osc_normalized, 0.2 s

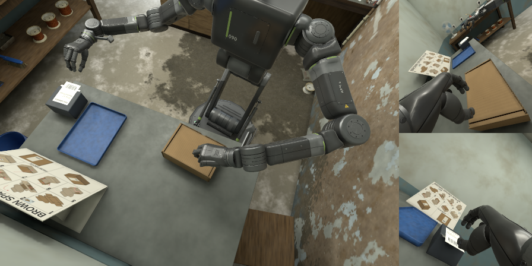R 448 -612 138, 77 19 -62, 60 14 79, 29, tips 15 25 124, 24 69 125, 6 69 125, -10 40 66, -21 39 60. L 493 108 152, 3 -14 -99, -24 96 -14, 42, tips 15 -19 125, 24 -75 125, 6 -75 125, -10 -40 66, -21 -39 60. Base. Camera 725 183 900, -37 -19 -91, -53 85 4

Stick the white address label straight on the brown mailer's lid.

[-0.003, -0.031, -0.018, 0.005, -0.001, 0.000, 0.38, 0.000, 0.000, 0.000, 0.000, 0.000, 0.000, 0.000, 0.000, 0.000, 0.000, 0.000, 0.000, 0.000, 0.000, 0.000, -0.005, -0.030, 0.005, 0.006, -0.001, 0.000, 0.13, 0.000, 0.000, 0.000, 0.000, 0.000, 0.000, 0.000, 0.000, 0.000, 0.000, 0.000, 0.000, 0.000, 0.000, 0.000, 0.002, -0.163, -0.001]
